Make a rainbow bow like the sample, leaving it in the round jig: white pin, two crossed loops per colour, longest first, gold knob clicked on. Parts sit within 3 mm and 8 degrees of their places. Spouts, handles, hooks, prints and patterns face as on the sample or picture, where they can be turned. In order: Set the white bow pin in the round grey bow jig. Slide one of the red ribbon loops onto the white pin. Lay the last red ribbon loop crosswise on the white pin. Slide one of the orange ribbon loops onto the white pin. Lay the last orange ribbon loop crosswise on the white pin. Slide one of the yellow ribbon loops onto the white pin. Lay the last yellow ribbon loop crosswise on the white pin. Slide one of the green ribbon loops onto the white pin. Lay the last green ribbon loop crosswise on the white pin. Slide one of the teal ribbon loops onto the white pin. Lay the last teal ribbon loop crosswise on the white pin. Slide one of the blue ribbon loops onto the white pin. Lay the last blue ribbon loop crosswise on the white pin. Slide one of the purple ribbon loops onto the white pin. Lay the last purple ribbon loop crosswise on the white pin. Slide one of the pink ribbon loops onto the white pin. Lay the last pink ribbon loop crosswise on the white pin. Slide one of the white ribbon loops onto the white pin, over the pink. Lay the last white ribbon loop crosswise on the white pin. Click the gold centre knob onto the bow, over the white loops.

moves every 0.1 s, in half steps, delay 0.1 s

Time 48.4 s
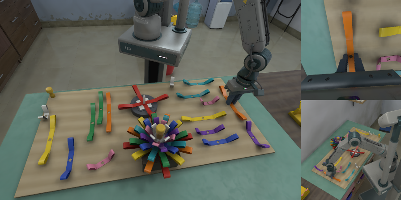C547 R596633371500600500402500481017e552506411

R437438495500508500500
R414446493500508500500
R402458491500508500500
R397474489501508502500
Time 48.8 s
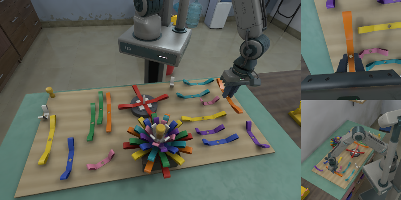C547 R584622370500600499401500486017e544497414

R394482491501508502500
R392484490500508500500
R392484490500508500500
R392486490500508500500
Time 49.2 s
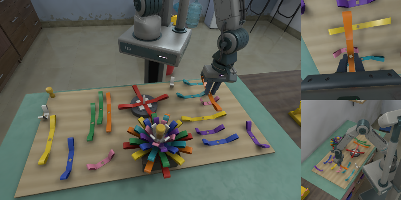C547 R562617368500600500400500492017e531489414

R392488490500508500500
R392486490500508500500
R392486490501508502500
R392486490501508502500
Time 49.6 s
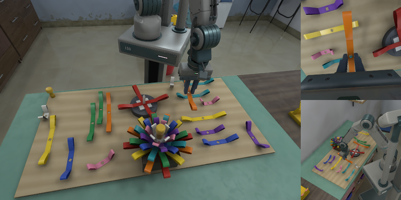C547 R539614366500600500400500498017e519484415

R392488490500508500500
R392488490500508500500e454490507
R394492491500508500500
R404498492500508500500
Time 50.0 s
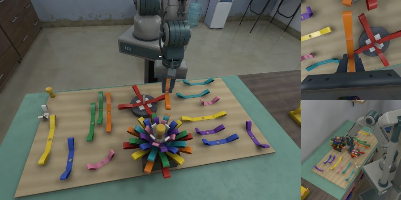C547 R516611364500600500400500504017e507481416

R414504493499508502500
R437512493499508502500
R461520497500508500500
R482516499
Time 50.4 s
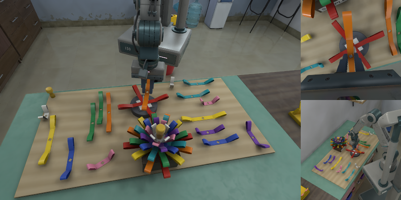C547 R497613362500600500401500510017e499482414

hold
hold
hold
R500504500
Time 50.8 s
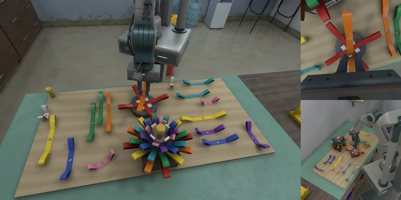C547 R496614362500600500401500511017e499483413

R500510500
R500518500
R500522500
R500528500
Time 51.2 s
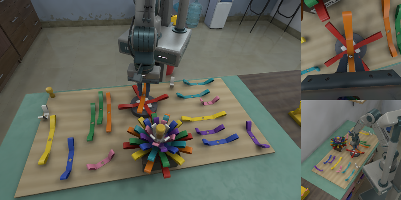C547 R496616362500600500401500511017e499484411

R500534500
R501538502
R500536500
R500528500
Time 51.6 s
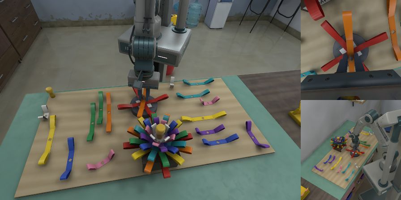C547 R496624362500600500401500511017e498489405

R500518500500500500510
R500508500500500500505
hold
hold
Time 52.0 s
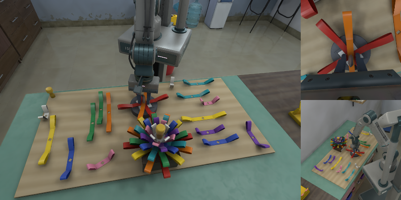C547 R496627362500600500401500511022e498490403

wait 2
R500476500
R498450499
R488428498499496502500
R470424495500492500500
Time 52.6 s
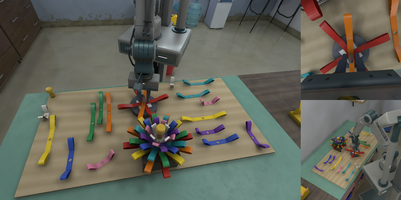C547 R496622362500600500401500511022e498487407

R436452485500488500500
R406490478500484500500
R392520476502482501500
R395530474500482500500
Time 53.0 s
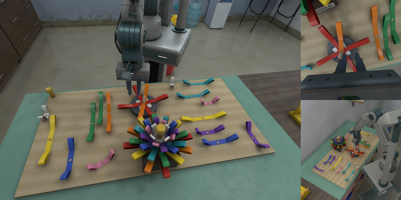C547 R484612359500600500400500503022e492483413

R406536478500482500500
R422540482500482500500
R445540488500482500500
R467536492498484501500
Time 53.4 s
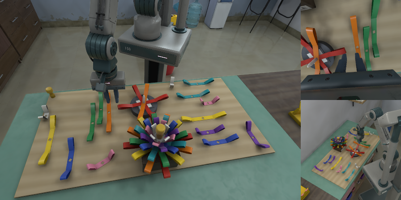C547 R462621354500600501401500488022e477492405

R487522496498488501500
hold
R500498500500500500500
hold
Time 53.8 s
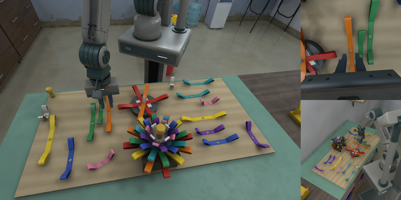C547 R460625354500600500402500481022e475494403

R500502500
R499520502
R499536502
R499542502
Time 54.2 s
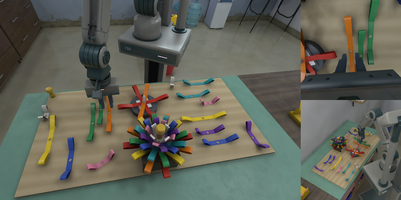C547 R460626354500600500402500481022e474495403

R500538500
R500530500
R500520500
hold
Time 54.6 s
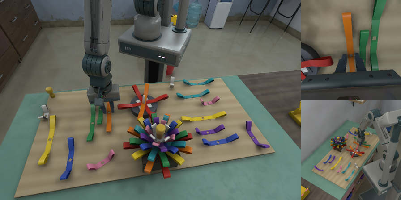C547 R459635354500600500402500481022e473501398

hold
R500500500500500500490
hold
hold
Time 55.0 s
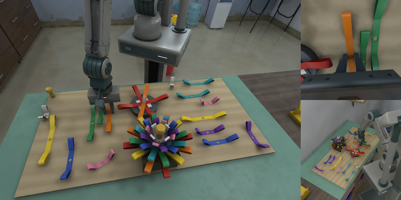C547 R460635354500600500402500481017e473501398

hold
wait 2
R500480500500502500500
R502460501500508500500
R506450502500520500500
